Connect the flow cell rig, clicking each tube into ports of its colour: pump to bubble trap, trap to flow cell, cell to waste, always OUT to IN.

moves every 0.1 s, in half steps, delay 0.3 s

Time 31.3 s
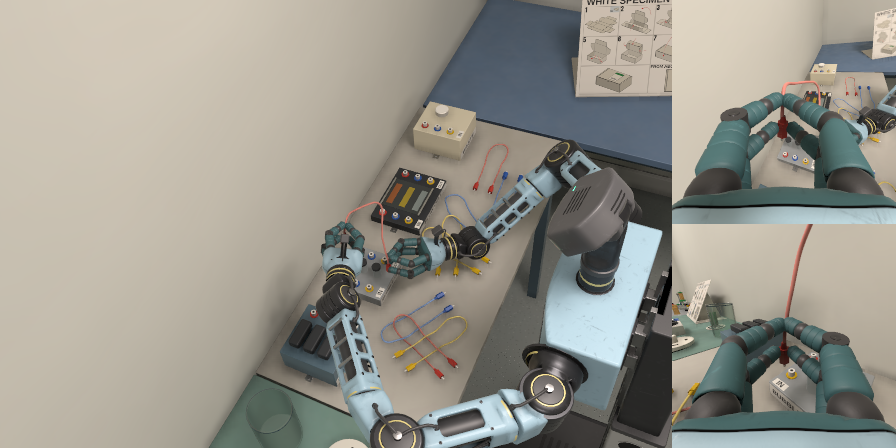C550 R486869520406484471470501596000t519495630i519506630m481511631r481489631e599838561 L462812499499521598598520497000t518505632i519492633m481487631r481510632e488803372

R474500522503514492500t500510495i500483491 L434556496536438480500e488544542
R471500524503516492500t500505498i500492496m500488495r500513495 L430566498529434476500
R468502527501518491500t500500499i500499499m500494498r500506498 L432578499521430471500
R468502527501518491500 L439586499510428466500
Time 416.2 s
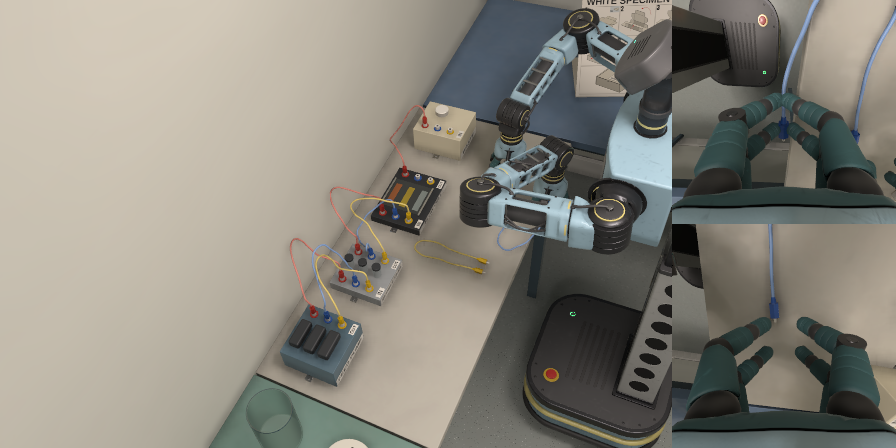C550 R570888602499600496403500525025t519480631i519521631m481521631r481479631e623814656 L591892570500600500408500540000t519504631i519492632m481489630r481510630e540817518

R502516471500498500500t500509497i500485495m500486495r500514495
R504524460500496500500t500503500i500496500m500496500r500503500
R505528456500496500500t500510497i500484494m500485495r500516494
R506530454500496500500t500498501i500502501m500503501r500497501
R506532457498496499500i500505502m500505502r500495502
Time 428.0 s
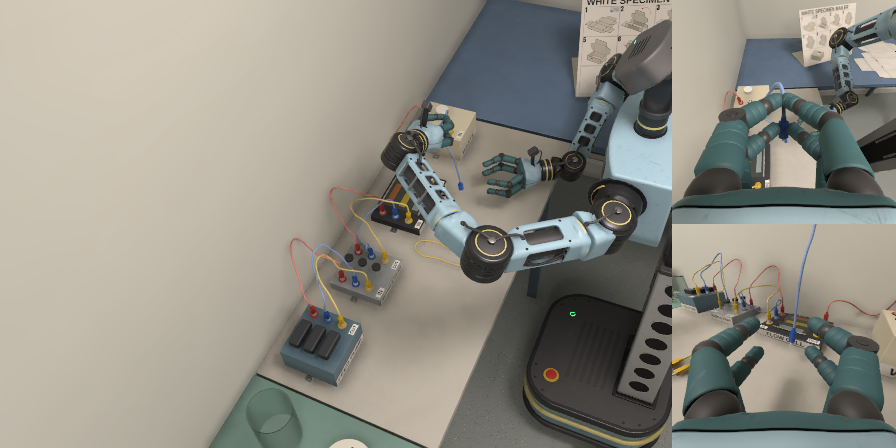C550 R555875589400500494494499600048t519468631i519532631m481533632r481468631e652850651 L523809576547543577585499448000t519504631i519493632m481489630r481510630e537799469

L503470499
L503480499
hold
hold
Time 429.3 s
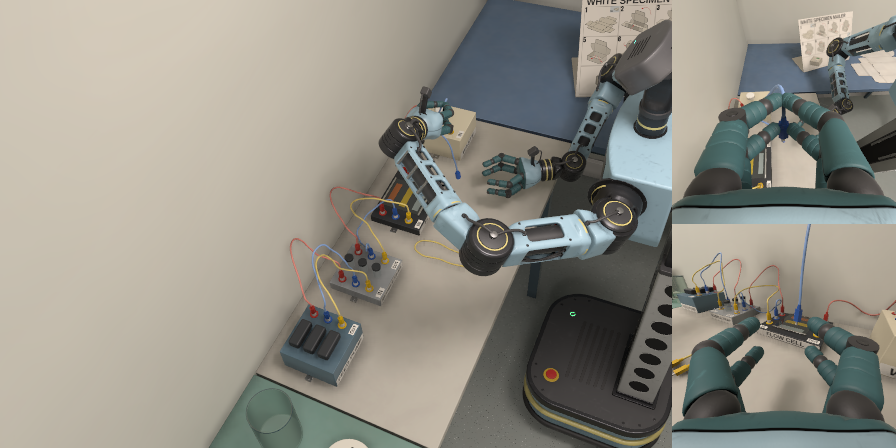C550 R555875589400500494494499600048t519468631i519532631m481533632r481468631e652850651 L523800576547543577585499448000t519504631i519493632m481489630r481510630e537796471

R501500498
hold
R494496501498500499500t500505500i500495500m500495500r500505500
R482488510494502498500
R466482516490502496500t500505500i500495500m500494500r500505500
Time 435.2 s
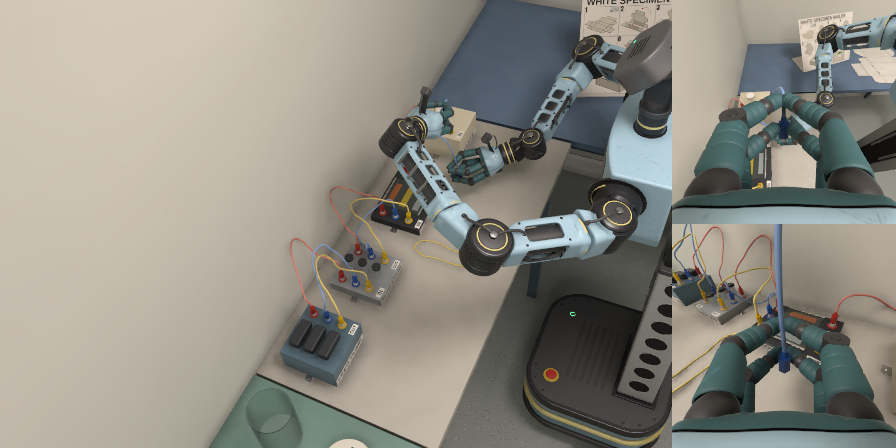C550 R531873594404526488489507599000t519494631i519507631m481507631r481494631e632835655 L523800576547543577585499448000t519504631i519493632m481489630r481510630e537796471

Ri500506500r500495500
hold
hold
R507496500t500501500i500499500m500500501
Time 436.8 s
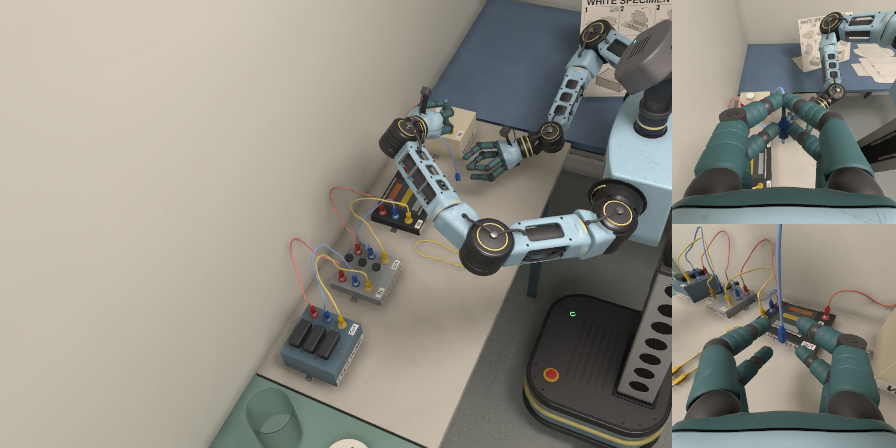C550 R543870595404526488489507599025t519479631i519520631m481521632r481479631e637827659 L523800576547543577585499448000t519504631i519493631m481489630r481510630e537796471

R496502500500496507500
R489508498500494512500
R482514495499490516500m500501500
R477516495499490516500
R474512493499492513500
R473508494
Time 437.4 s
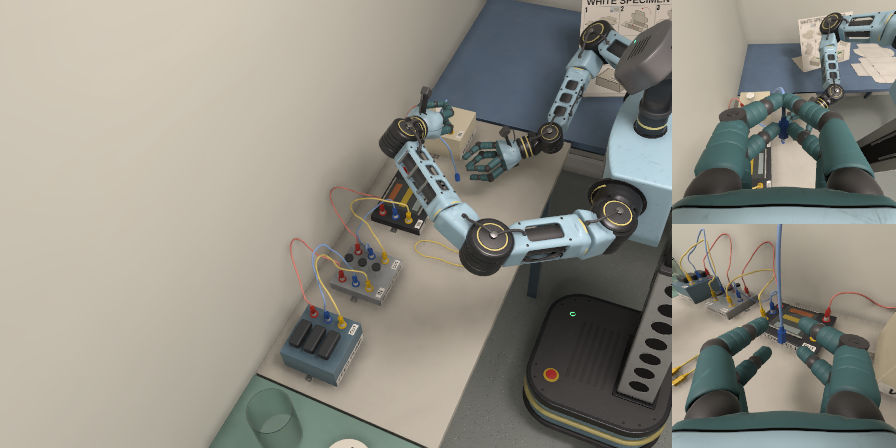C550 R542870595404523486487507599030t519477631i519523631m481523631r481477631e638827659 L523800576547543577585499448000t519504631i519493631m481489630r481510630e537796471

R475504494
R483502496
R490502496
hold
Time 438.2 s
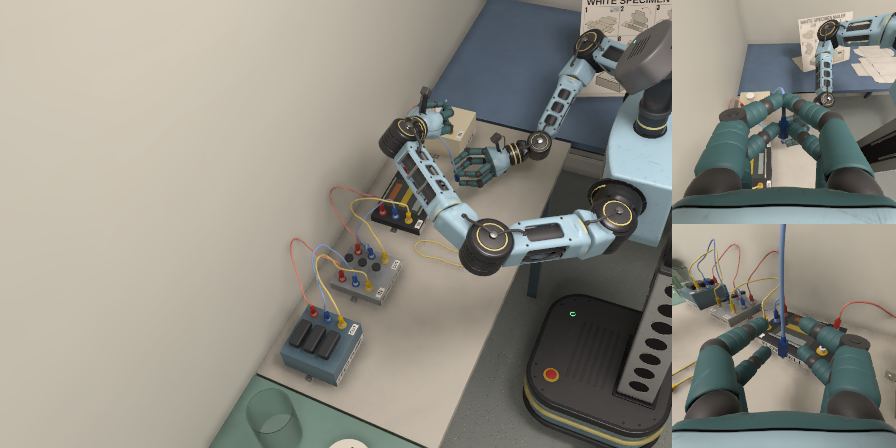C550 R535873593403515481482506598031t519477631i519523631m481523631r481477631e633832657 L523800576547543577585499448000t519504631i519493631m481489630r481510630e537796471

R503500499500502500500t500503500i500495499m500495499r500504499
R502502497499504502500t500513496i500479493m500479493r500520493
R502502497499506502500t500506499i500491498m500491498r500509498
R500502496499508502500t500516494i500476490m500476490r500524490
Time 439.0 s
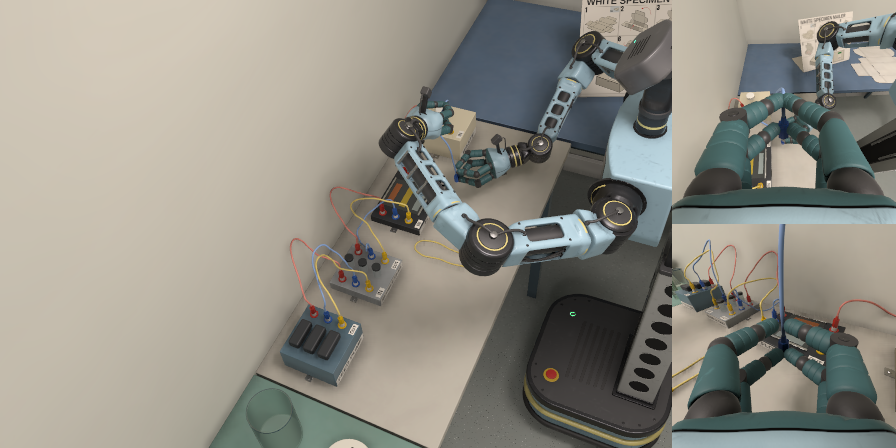C550 R535873593402514485486507599000t519490627i519504625m481506626r481494626e633833656 L523800576547543577585499448000t519504631i519494631m481489630r481510630e537796471

R492500497
Rr500499500
R500498500
hold
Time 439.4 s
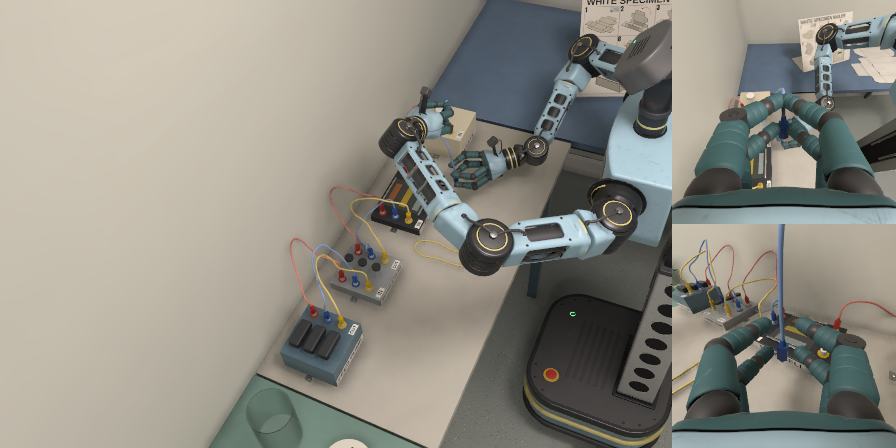C550 R532873593402514485486507599024t519480631i519520631m481520631r481480631e630834655 L523800576547543577585499448000t519504631i519494631m481489630r481510630e537796471

Rt500505500i500495500m500495500r500505500
hold
Rt500505500i500495500r500505500
Rt500505500i500495500m500495500r500505500
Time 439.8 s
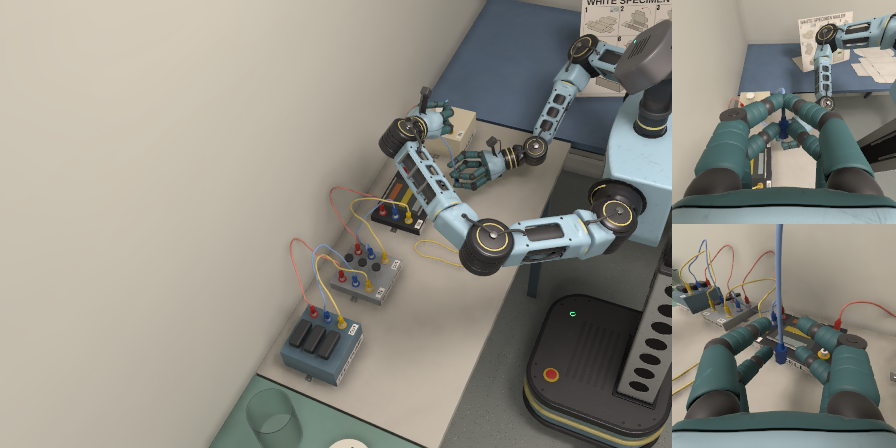C550 R532873592402514485486507599025t519480631i519521631m481521631r481479631e630834654 L523800576547543577585499448000t519504631i519494631m481489630r481510630e537796471

Rt500505500i500495500r500505500
Rt500505500i500495500m500495500r500505500
Rt500505500i500495500m500495500r500505500
Rt500505500i500495500m500495500r500505500 Li500543460
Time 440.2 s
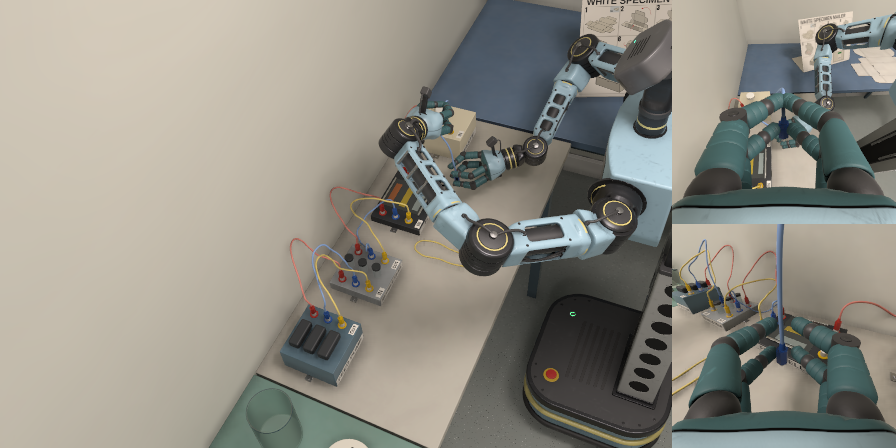C550 R532873592402514485486507599012t519487631i519515631m481515631r481486631e630834654 L523800576547543577585499448000t519504631i519494631m481489630r481510630e537796471

Rt500505500i500495500m500495500r500505500
Ri500495500m500495500r500505500
Ri500496500m500495500r500504500
Rt500509496i500487494m500488494r500513494
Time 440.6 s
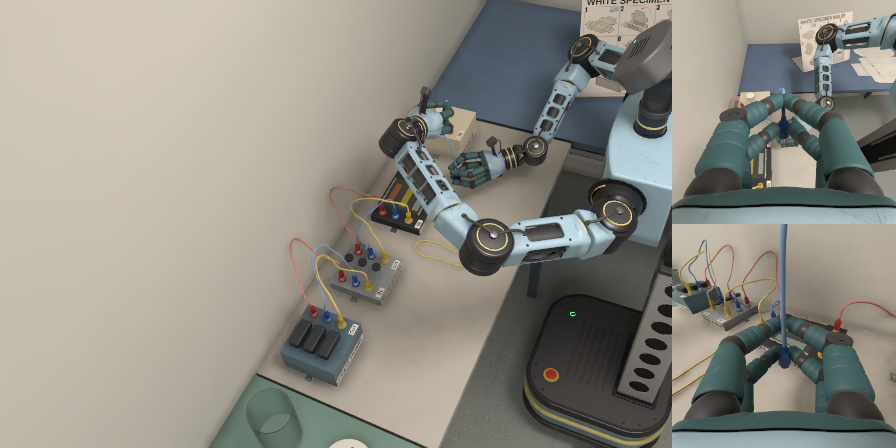C550 R532873592402514486486507599000t519493631i519509631m481509631r481491631e630834654 L523800576547543577585499448000t519504631i519494631m481489630r481510630e537796471

Rt500505498i500493497m500495497r500506497
Rr500506497
Rm500495498
Ri500494497m500495498r500505498
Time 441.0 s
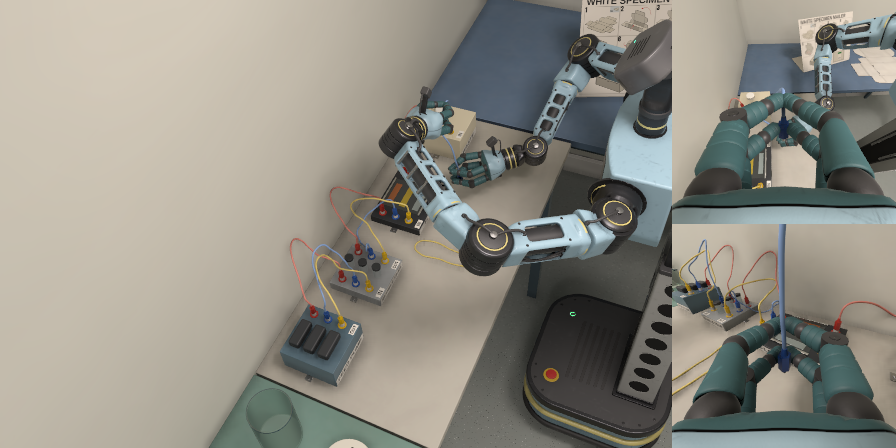C550 R532873592402514486486507599000t519495631i519507631m481506631r481494631e630834654 L523800576547543577585499448000t519504631i519494631m481489630r481510630e537796471

hold
Ri500495497
Rt500503498r500504498
Rm500496498
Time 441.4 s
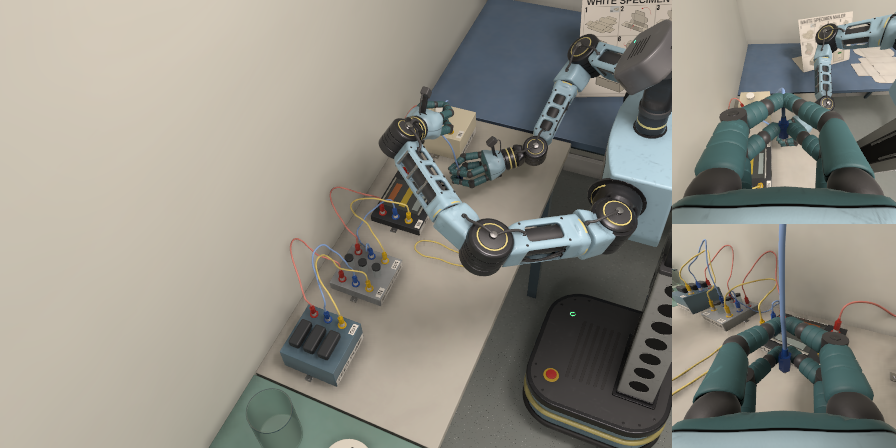C550 R532873592402514486486507599000t519495631i519507631m481507631r481494631e630834654 L523800576547543577585499448000t519504631i519494631m481489630r481510630e537796471

hold
Ri500495498
hold
Rt500499500i500500499m500500499r500500499
Rt500490500i500508500m500508500r500491500
Rt500484500i500514500m500514500r500485500
Rt500486500i500513500r500486500
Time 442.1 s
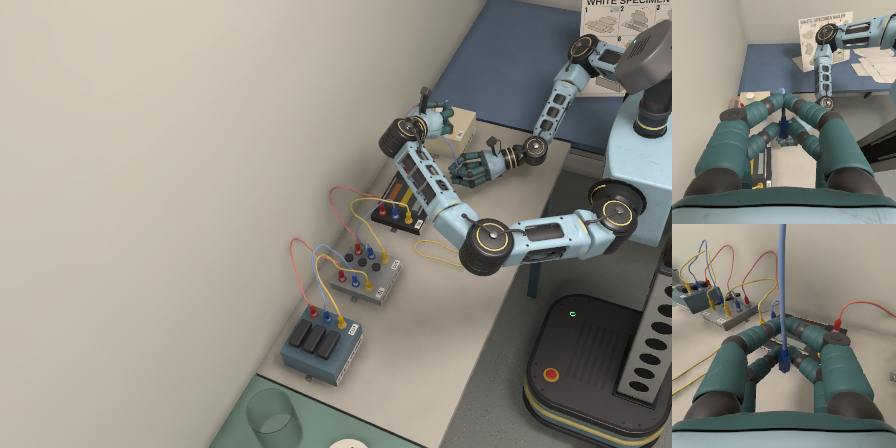C550 R532873592402514486486507599000t519495631i519507631m481507631r481494631e630834654 L523800576547543577585499448000t519504631i519494631m481489630r481510630e537796471

Rr500491500
hold
hold
R503498499t500501500
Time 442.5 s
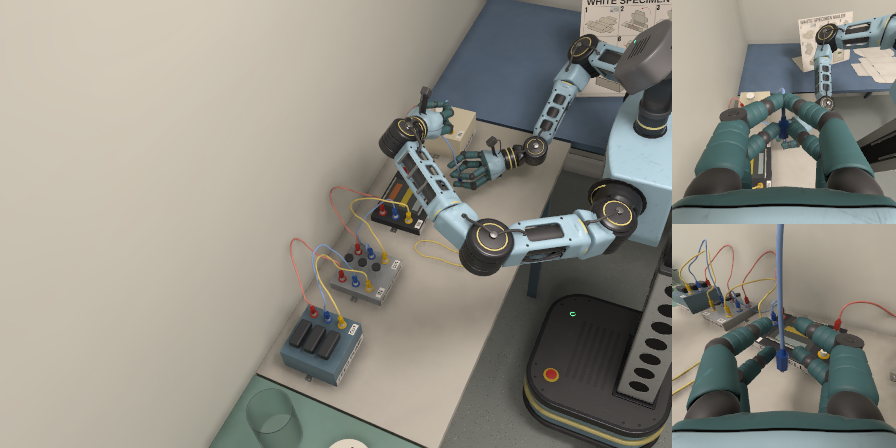C550 R532873592402514486486507599024t519479631i519520631m481519631r481481631e630834654 L523800576547543577585499448000t519504631i519494631m481489630r481510630e537796471

R513498501i500499500r500501500
R527496503
R542494505
R555492507
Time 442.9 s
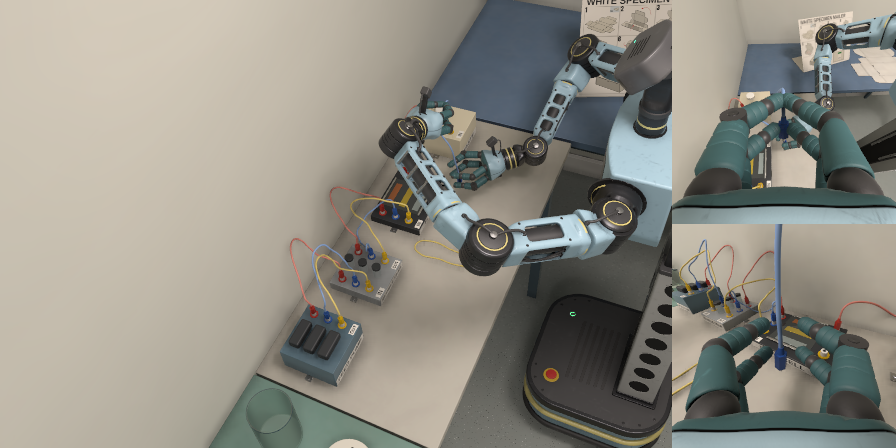C550 R532873592402514486486507599027t519478631i519522631m481521631r481479631e630834654 L523800576547543577585499448000t519504631i519494631m481489630r481510630e537796471

R557492508
R551492506
R533494504
R518496502
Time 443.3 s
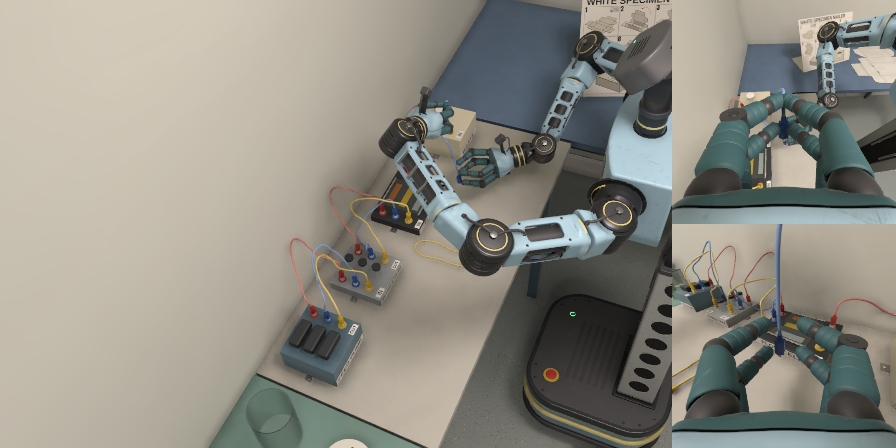C550 R538873593402514486486507599026t519479631i519521631m481521631r481480631e634833656 L523800576547543577585499448000t519504631i519494631m481489630r481510630e537796471

hold
hold
hold
R507498500 L506496499500504500500
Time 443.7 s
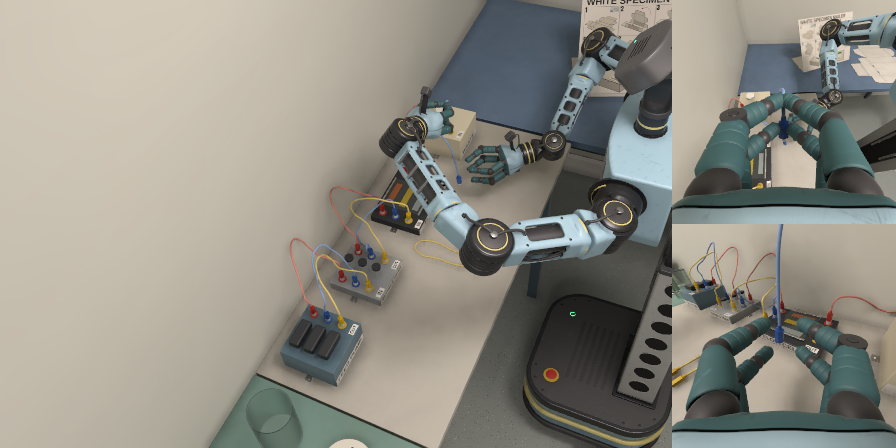C550 R544872594402514486486507599026t519479631i519521631m481521631r481480631e639832658 L523800576547543577585499448000t519504631i519494631m481489630r481510630e537796471

R516496501 L510494499500510500500
R531494503 L514490500500524500500
R541494507 L520486498500538500500
R546494506 L522484500500548500500
R545494507 L523484501500552500500e491488592
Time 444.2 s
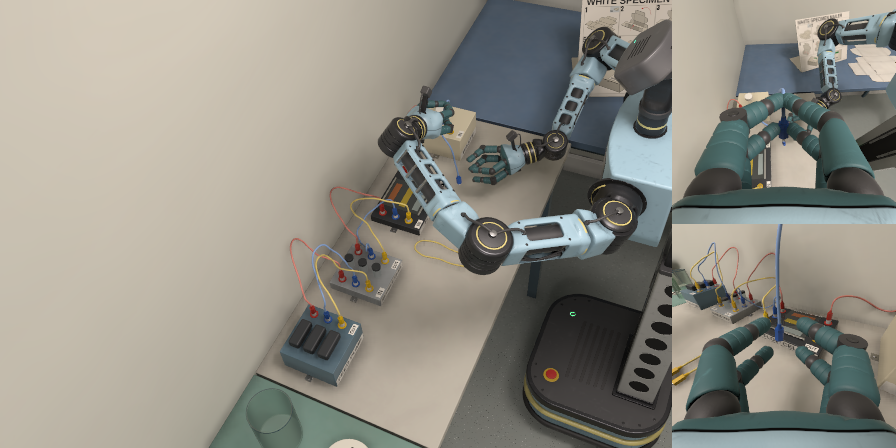C550 R546871594402514486486507599026t519479631i519521631m481521631r481480631e640832658 L523800576550543575584499445000t519504631i519494631m481489630r481510630e537795471

R537494505 L523484501500552500500
R527494503 L523484501502548501500
L520486498502536501500
R507498500 L515490498500524500500
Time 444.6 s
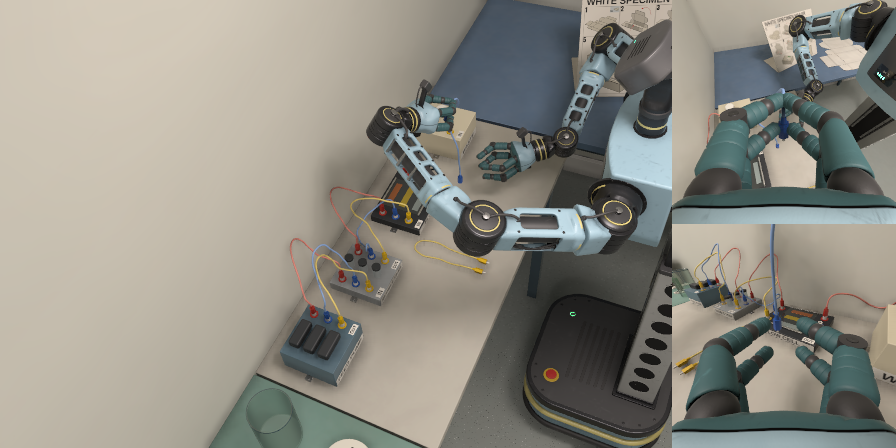C550 R553871596402514486486507599026t519479631i519521631m481521631r481480631e646831660 L527797575568543559566499425000t519504631i519494631m481489630r481510630e535795482

L511494498500514500500
hold
hold
hold
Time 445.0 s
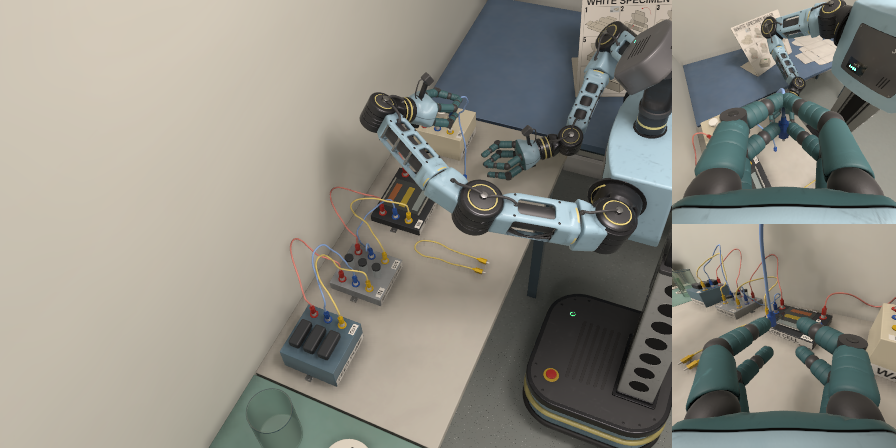C550 R555870596402514486486507599026t519479631i519521631m481521631r481480631e649830660 L530795575579543545549500413000t519504631i519494631m481489630r481510630e535793494

hold
hold
hold
hold
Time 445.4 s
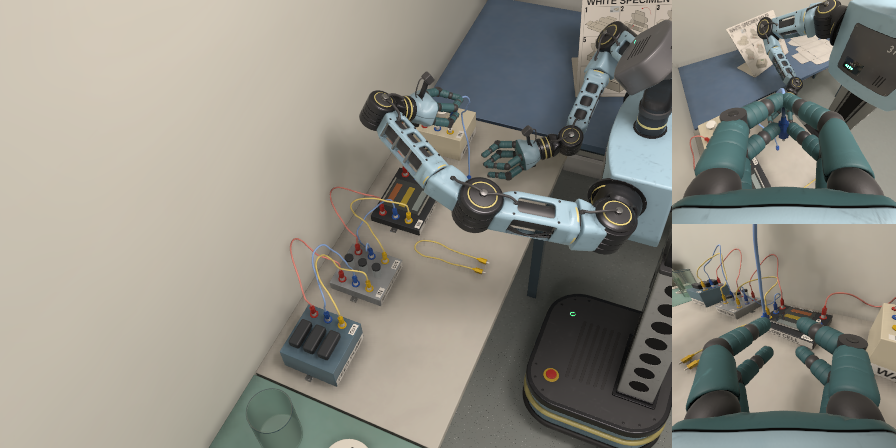C550 R555870596402514486486507599026t519479631i519521631m481521631r481480631e649830660 L530795575580543543548500412000t519504631i519494631m481489630r481510630e535793496

hold
hold
hold
hold
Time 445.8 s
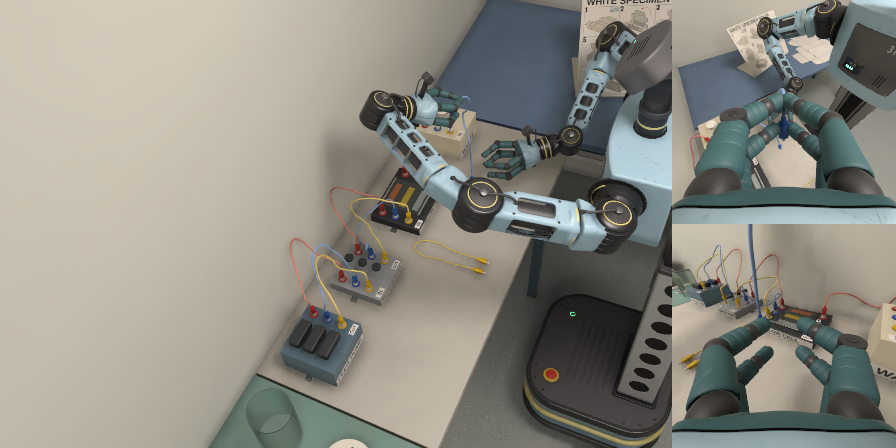C550 R555870596402514486486507599026t519479631i519521631m481521631r481480631e649830660 L530795575580543543548500412000t519504631i519494631m481489630r481510630e535793496

hold
hold
hold
hold
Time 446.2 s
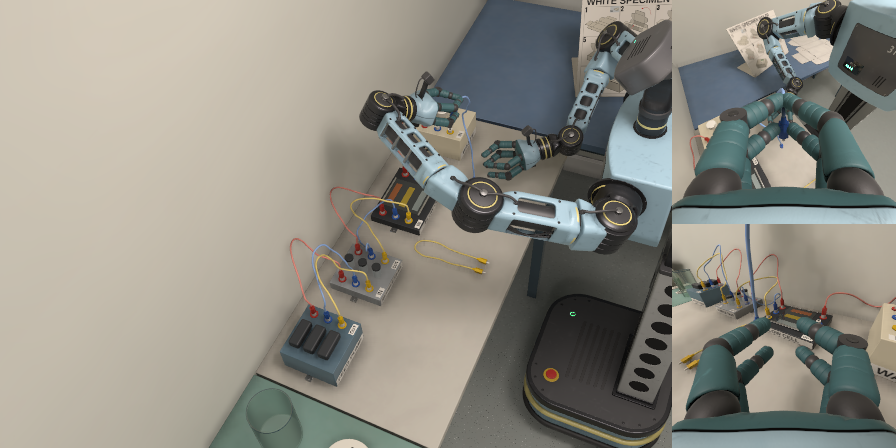C550 R555870596402514486486507599026t519479631i519521631m481521631r481480631e649830660 L530795575580543543548500412000t519504631i519494631m481489630r481510630e535793496

hold
hold
hold
hold
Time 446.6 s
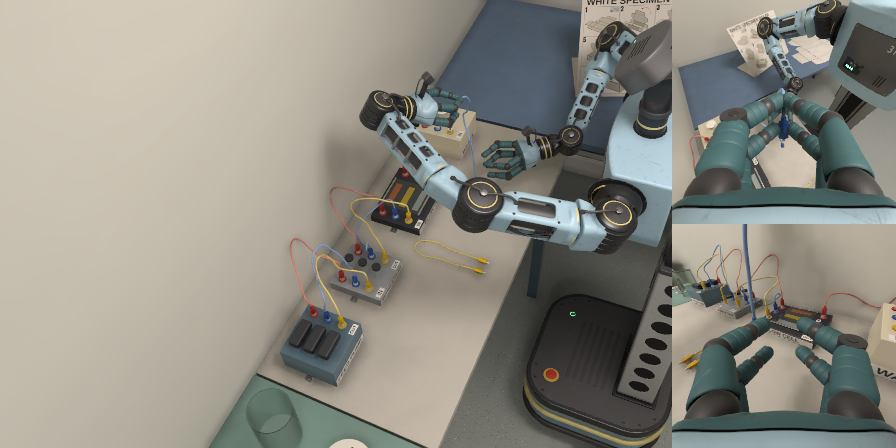C550 R555870596402514485486507599026t519479631i519521631m481521631r481480631e649830660 L530795575579543543548500412000t519504631i519494631m481489630r481510630e535793496

hold
hold
hold
hold
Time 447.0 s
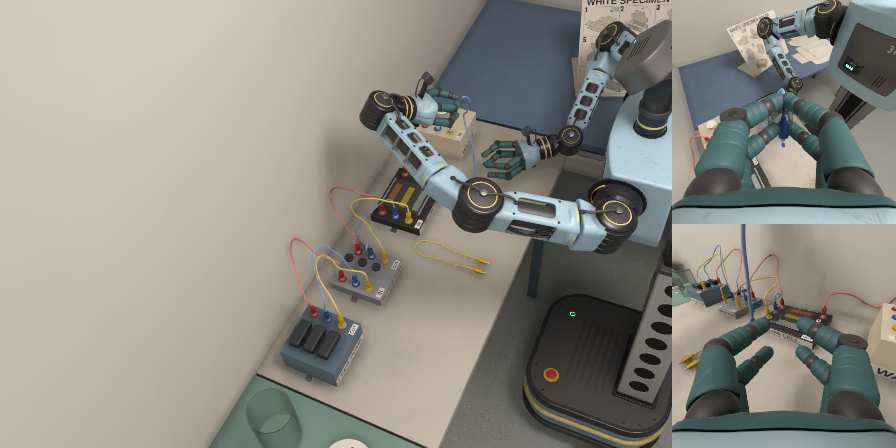C550 R555870596402514486486507599026t519479631i519521631m481521631r481480631e649830660 L530795575580543543548500412000t519504631i519494631m481489630r481510630e535793496

hold
hold
hold
R514514500t500496500i500504500m500504500r500495500
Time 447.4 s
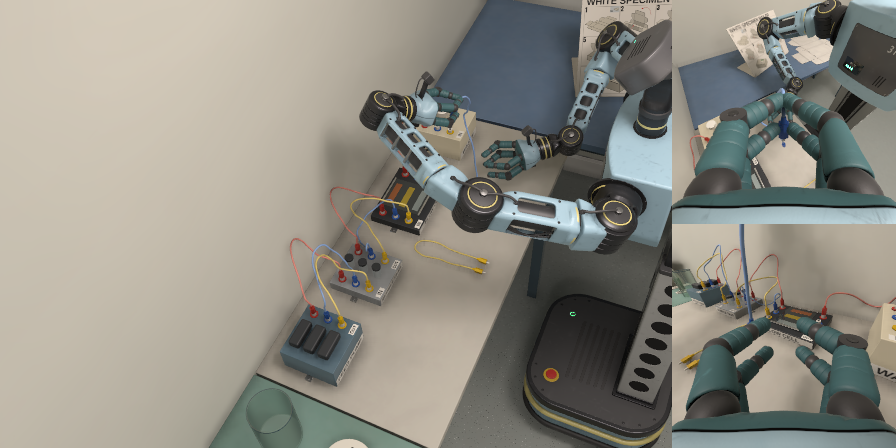C550 R555870596402514486486507599026t519479631i519521631m481521631r481480631e649830660 L530795575580543543548500412000t519504631i519494631m481489630r481510630e535793496

R528528501t500489500i500512500m500511500r500488500e507506497
R531532503
R527526503t500493500
Ri500503500
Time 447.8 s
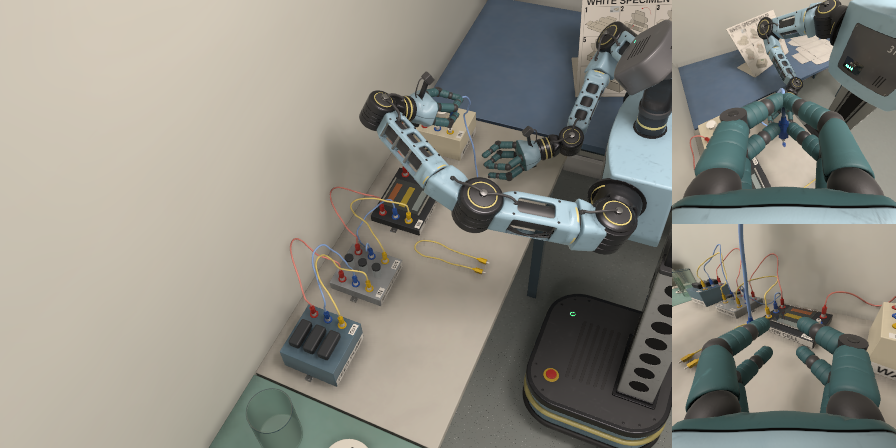C550 R556871596402514485486507599030t519477631i519523631m481523631r481477631e650830660 L530795575580543543548500412000t519504631i519494631m481489630r481510630e535793496

hold
hold
hold
R496492488495488511500t500505500i500495500m500495500r500505500
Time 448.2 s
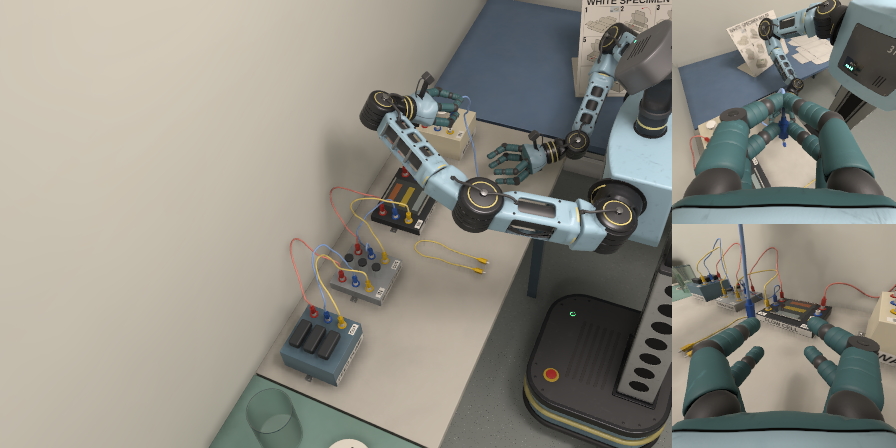C550 R560875597402514486486507599048t519468631i519532631m481532631r481468631e652831660 L530795575579543543548500412000t519504631i519494631m481489630r481510630e535793496

R491484477490478520500
R483478470487470525500t500505500r500505500
R479476465486466526500t500505500i500495500m500496500r500505500
R473476461487464527500t500504500i500495500m500496500r500505500
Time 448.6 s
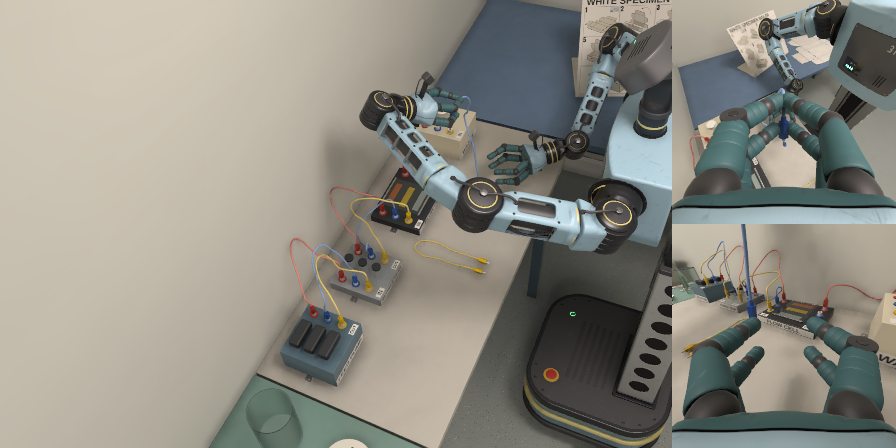C550 R560875596402511482483508598044t519470631i519530631m481530631r481470631e652831660 L530795575580543543548500412000t519504631i519494631m481489630r481510630e535793496

R471476460488466526500i500496499m500496499r500505499
R469482466491476518500t500513496i500480494m500479494r500521493
R471488475t500506499i500492498m500492498r500509498
R477492483t500498501i500503502m500503502r500496502
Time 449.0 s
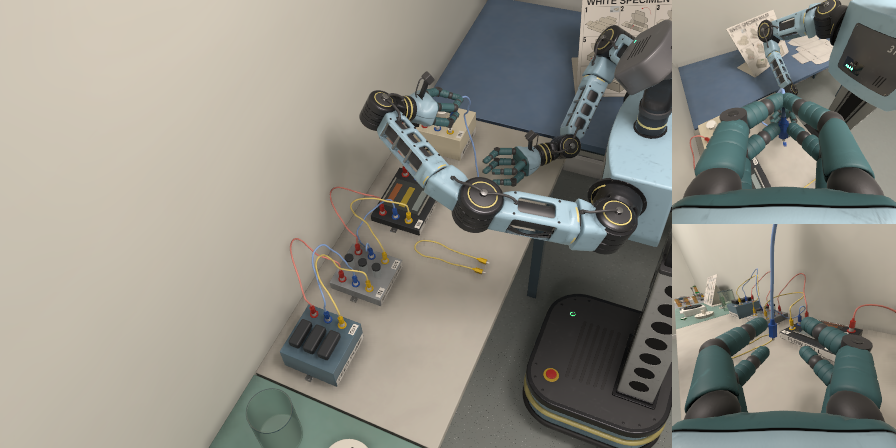C550 R556871590407494464463511592033t519476631i519525631m481525631r481475631e648832659 L530795575579543543548500412000t519504631i519494631m481489630r481510630e535793496

R486496489i500509503m500509503r500490503
Rr500492502
R498498496
Rt500499500
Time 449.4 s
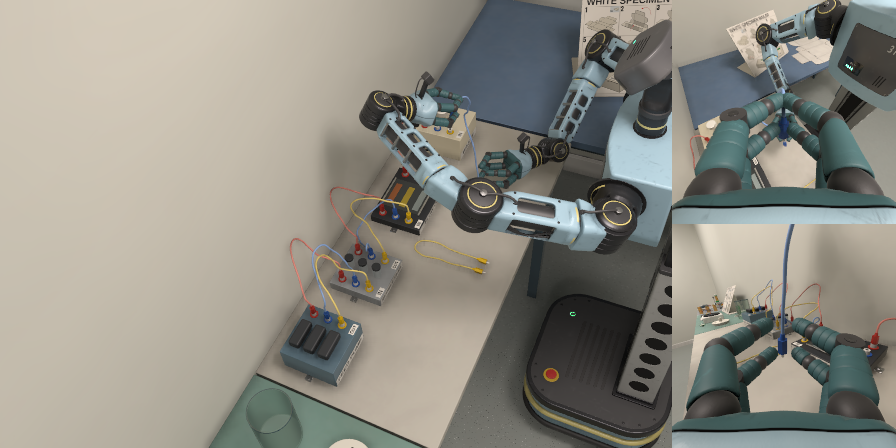C550 R551869586411487457455512589022t519480630i519518630m481518630r481483630e642834658 L530795575579543543548500412000t519504631i519494631m481489630r481510630e535793496

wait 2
Rt500504499i500495499m500495499r500505499
R501498498501500498500t500514495i500480493m500480493r500520493
R502498497500502496500t500507498i500490497m500490497r500510497
R500498496t500497502i500505502m500504502r500496502
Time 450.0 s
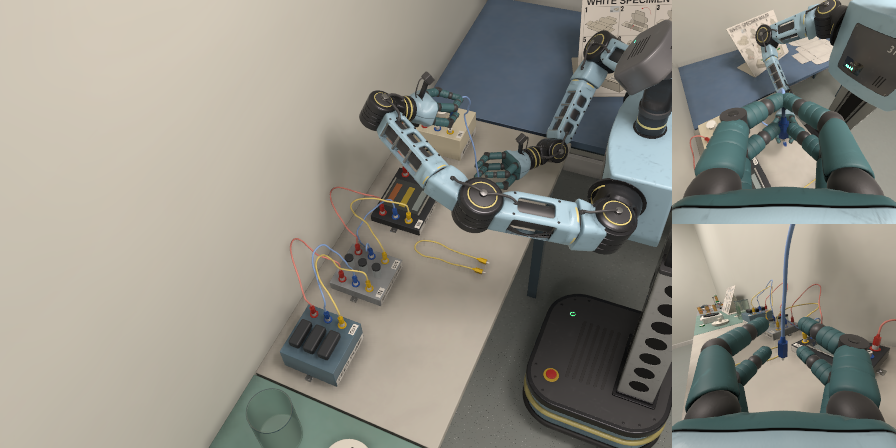C550 R550868585411487457455512589029t519477631i519522631m481522631r481477631e641834658 L530795575580543543548500412000t519504631i519494631m481489630r481510630e535793496

R494498494
R488498492t500495502
R488498492m500504501r500496501
R491498492i500501500
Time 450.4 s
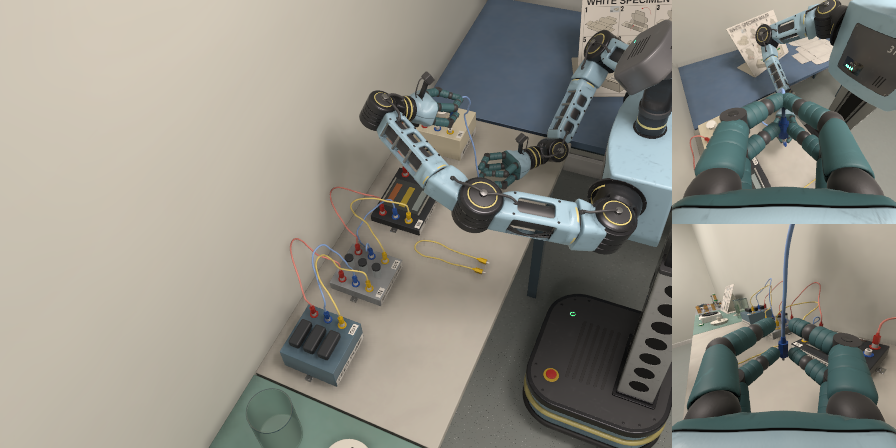C550 R550868585410489457456512589017t519482630i519515629m481515629r481485629e642834658 L530795575580543543548500412000t519504631i519494631m481489630r481510630e535793496

hold
hold
hold
R500498500t500505500i500495500m500495500r500505500
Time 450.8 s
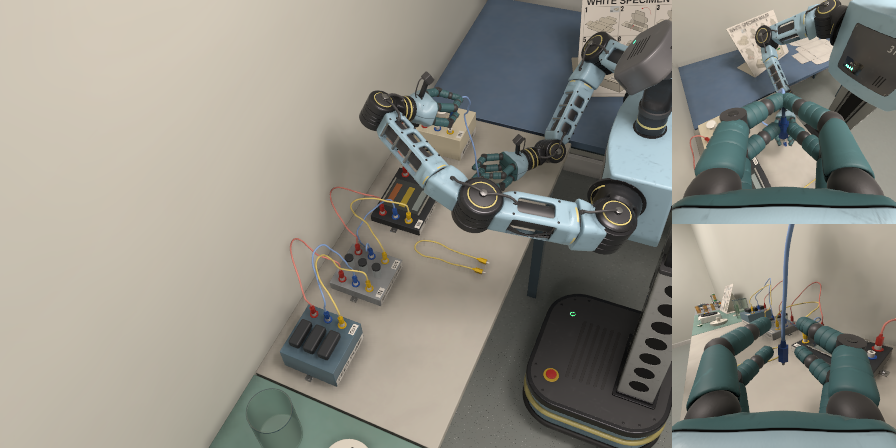C550 R548868584410489457456513589025t519479631i519521631m481520631r481480631e640835657 L530795575580543543548500412000t519503631i519494631m481489630r481510630e535793496

hold
Rt500505500i500495500m500495500r500505500
Rt500505500i500495500m500495500r500505500
Rt500505500i500495500m500495500r500505500
Rt500505500i500495500m500495500r500505500
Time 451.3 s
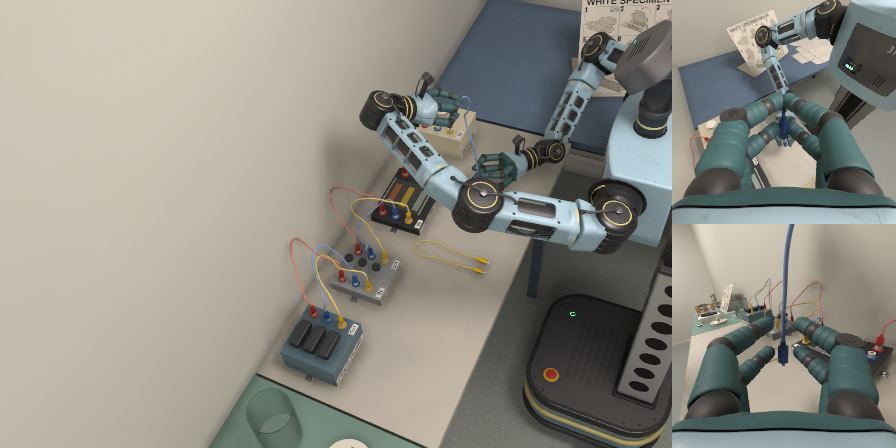C550 R548868584410489457456512589018t519483631i519517631m481518631r481482631e640835657 L530795575579543543548500412000t519503631i519494631m481489630r481510630e535793496

Rt500505500i500495500m500495500r500505500
Rt500505500i500495500m500500499r500500499
Rt500506500i500495500m500500499r500500499
Rt500506500i500495500
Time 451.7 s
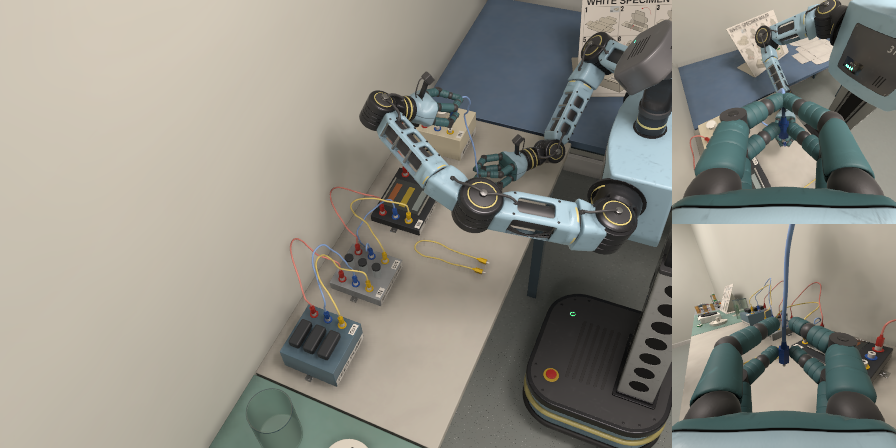C550 R548868584410489457456512589007t519489631i519512631m481513631r481487632e640835657 L530795575580543543548500412000t519503631i519494631m481489630r481510630e535793496

Rt500507500i500494500
Rt500503499i500494499
Rt500516491i500477488m500480491r500520491
Rt500528481i500461472m500464477r500536477
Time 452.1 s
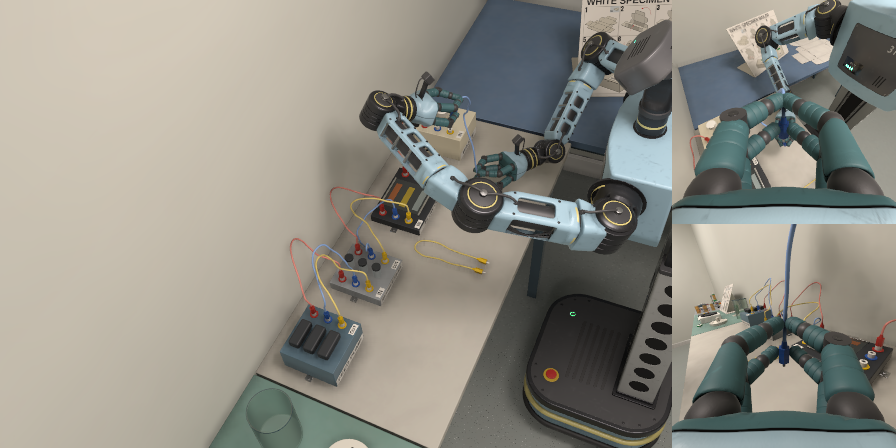C550 R548868584410489457456512589000t519493632i519510632m481514631r481487631e640835657 L530795575580543543548500412000t519503631i519494631m481489630r481510630e535793496

Rt500536472i500453456m500455463r500544463
Rt500535473r500543464
Ri500454457
Rm500457464
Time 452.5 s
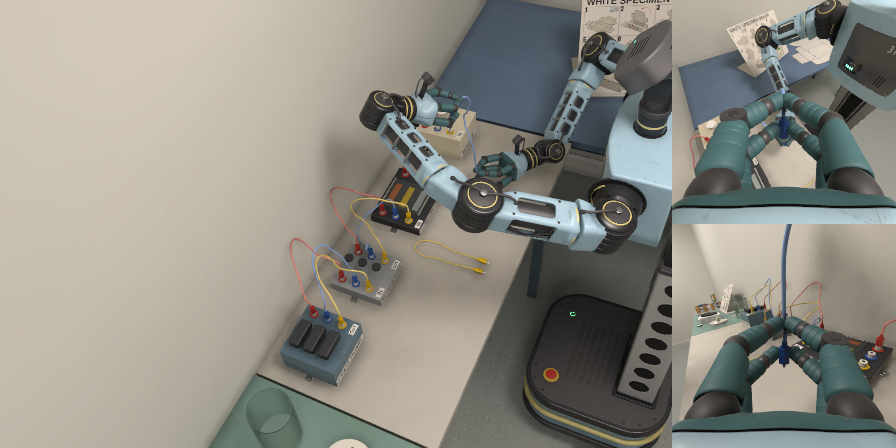C550 R548868584410489457456512589000t519494633i519508633m481511631r481489630e640835657 L530795575580543543548500412000t519503631i519494631m481489630r481510630e535793496

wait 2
R499498513500504500500 L499524502499490497500
R495496530497506501500e502490504 L495550504500480493500
R490496546496510502500 L490578505500462486500
R486494555495514504500 L485592505498446477500
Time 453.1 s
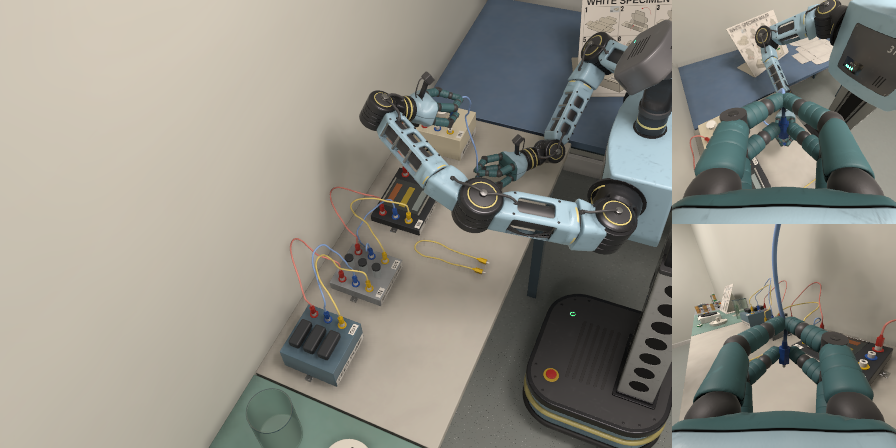C550 R548868584410489457456512589000t519495632i519508632m481511631r481490630e640835657 L530795575580543543548500412000t519503631i519494631m481489630r481510630e535793496

R486496555497518505500 L484596506498436470500e501554394
R488494552497520505500 L483592508497432467500
R489494550498522503500 L483586513498432466500
R488494549498522503500 L482580517498430466500
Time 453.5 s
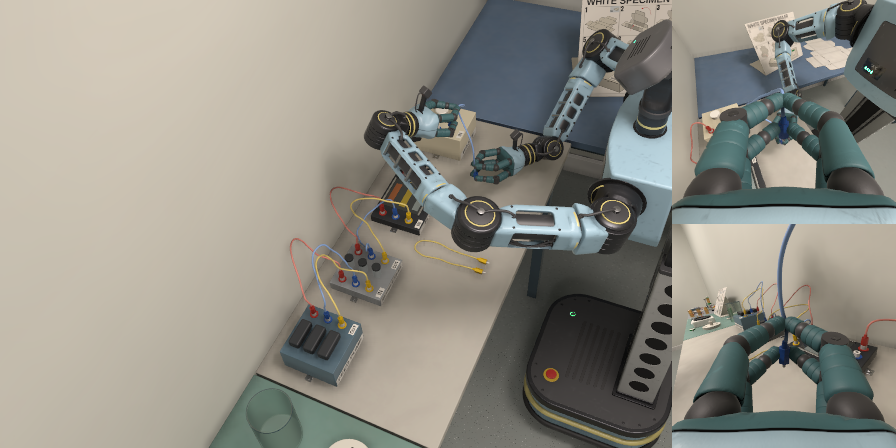C550 R546868590408487462461514591000t519495632i519508632m481511631r481490630e641833658 L528806577573538557563495422000t519503631i519494631m481489630r481510630e534800485

R489496547499522502500 L482576521500432469500
R490496546502522501500 L480574523502434475500
R491494544501522498500 L482572524503436481500
R488494545502522497500 L483570527504438486500
